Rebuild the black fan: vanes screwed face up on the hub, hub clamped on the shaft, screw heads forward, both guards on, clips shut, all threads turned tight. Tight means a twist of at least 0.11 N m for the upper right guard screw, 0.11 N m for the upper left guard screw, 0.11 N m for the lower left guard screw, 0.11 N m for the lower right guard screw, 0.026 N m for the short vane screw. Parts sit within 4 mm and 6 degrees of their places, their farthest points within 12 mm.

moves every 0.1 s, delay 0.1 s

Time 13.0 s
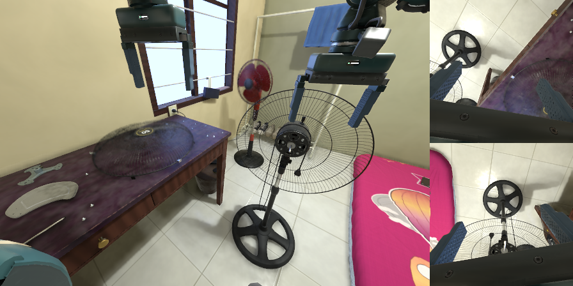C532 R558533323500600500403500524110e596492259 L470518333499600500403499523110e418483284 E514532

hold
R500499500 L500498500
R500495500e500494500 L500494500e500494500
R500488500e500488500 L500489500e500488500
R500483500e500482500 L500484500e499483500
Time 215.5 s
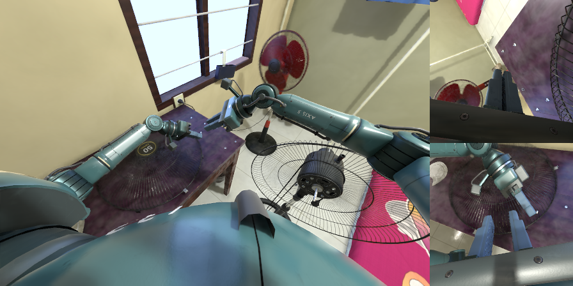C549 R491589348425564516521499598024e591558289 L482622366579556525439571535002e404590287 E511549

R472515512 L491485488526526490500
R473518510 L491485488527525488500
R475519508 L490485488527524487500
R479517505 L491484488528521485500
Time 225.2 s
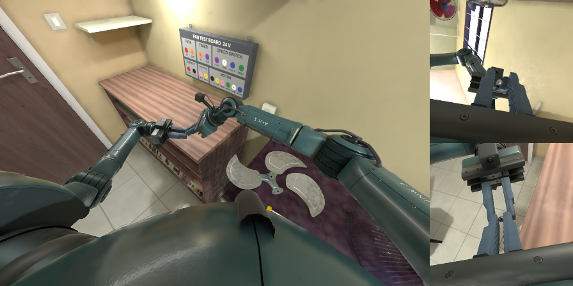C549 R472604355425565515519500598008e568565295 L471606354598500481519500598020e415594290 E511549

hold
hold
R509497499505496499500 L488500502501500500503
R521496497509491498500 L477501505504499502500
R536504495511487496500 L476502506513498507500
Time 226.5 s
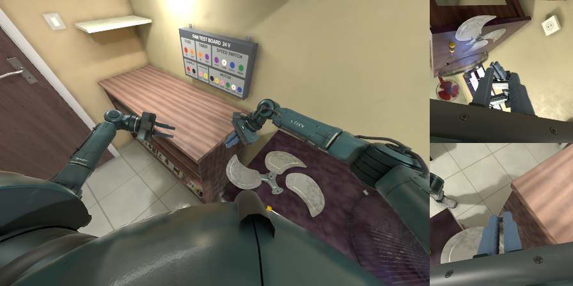C549 R515619348443582495457475587008e587565289 L455608359591540509520437575023e400592279 E511549

R557524494509476486500 L488502511528501520500e487494491
R556524494508477487500 L489503511524504522500e489492498
R556523495508477487500 L489503511521507524500
R556523495509476486500 L489503511519509526500
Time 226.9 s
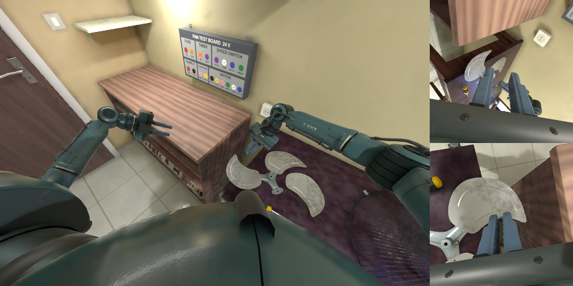C549 R539629346463592490426477563008e594563286 L450609363578557527542421546023e394589275 E511549

R556523496509476486500 L489502511518510528500
R556523496509476486500 L488502511517510529500
R556524496509477487500 L488502512517511529500
R550526496508477488500 L488501512517511528500
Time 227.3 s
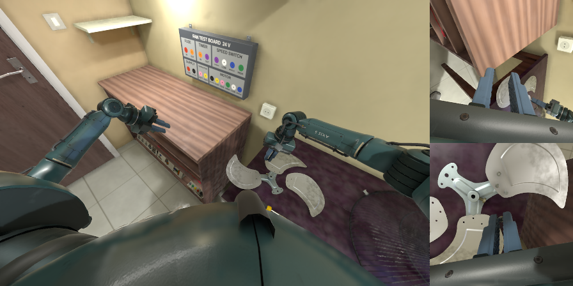C549 R560637344482598492407486535008e600562282 L446610367558573535572433520023e390583278 E511549

R540530497506479490500 L488500512517510528500
R523531499504484494500 L487500512517510528500
R508529499501490498500 L487499512516510527500
R501518500500495500500 L490499511513509523500
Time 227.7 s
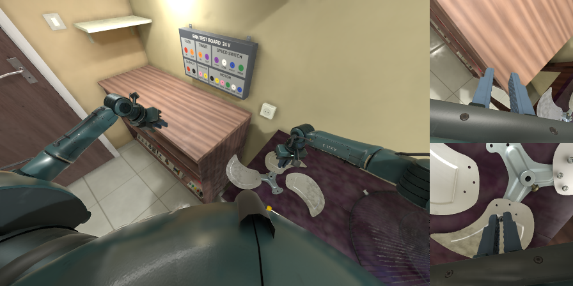C549 R580650342500600500400500501008e603565278 L440611373528582550596472492023e389579281 E511549

R500507500500498500500 L493499508510507517500
L496499504506503509500
hold
L499501500500500501500
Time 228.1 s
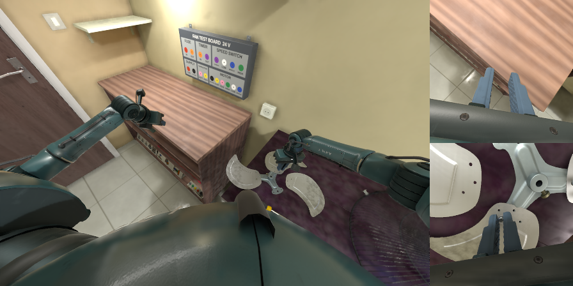C549 R580655342500600500400500496008e602567279 L437610376513579560598499480023e388577282 E511549

hold
L500500500
hold
R500501500
R501505497
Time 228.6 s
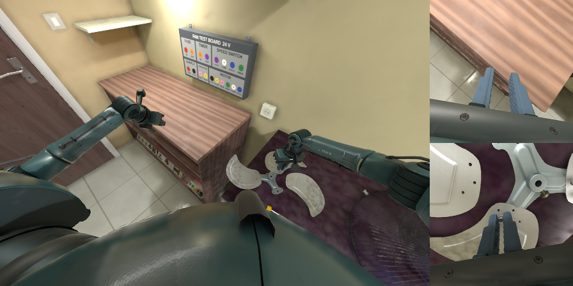C549 R580655342500600500400500496008e602567279 L437610376512579560598500480023e388577282 E511549

R502509494
R502508495
hold
hold
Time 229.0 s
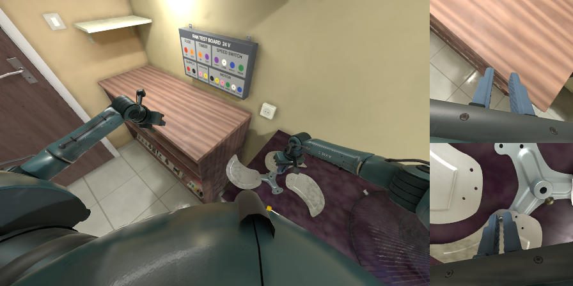C549 R581658341500600500400500496008e602568278 L437610376512579560598500480023e388577282 E511549

hold
R500501501
R500502501
R500503500
R500503500500504500500
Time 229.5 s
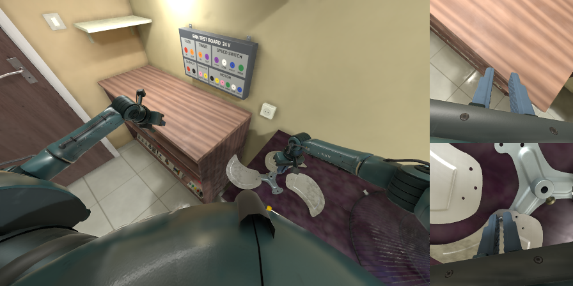C549 R581658341500600500400500496008e601569278 L437610376512579560598500480023e388577282 E511549

R500502500500523500500
R500502500500543500500
R500502500500553500500
R500502500500557500500
